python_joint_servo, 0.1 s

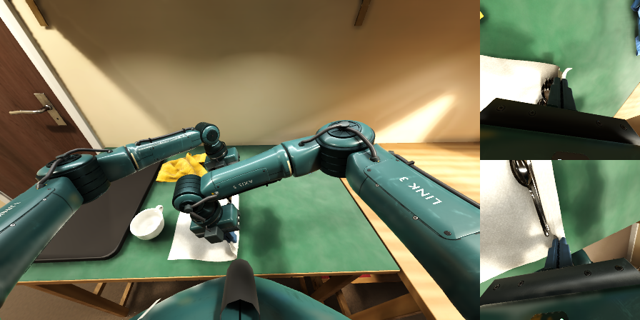R joints 88 -5 -108 95 -89 94 100, 326 23 851, 0 -37 -93, 0 -93 37, 2. L joints 75 20 -83 72 90 -71 -132, 543 26 861, 0 -35 -94, -1 -94 35, 2. Torso joints 373. Base. Head 0 40. Camera 114 0 1311, 77 0 -64, 0 -100 0
right.servo_j([1.544, -0.082, -1.878, 1.653, -1.555, 1.645, 1.741])
right.gripper.move(0.002)
left.servo_j([1.309, 0.357, -1.444, 1.253, 1.564, -1.247, -2.312])
left.gripper.move(0.002)
torso.move(0.373)
base.move(0.000, 0.000, 0.000)
head.move(0.000, 0.697)

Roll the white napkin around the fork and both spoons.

right.servo_j([1.530, -0.173, -1.895, 1.543, -1.532, 1.694, 1.723])
right.gripper.move(0.000)
left.servo_j([1.270, 0.421, -1.406, 1.281, 1.597, -1.211, -2.371])
left.gripper.move(0.000)
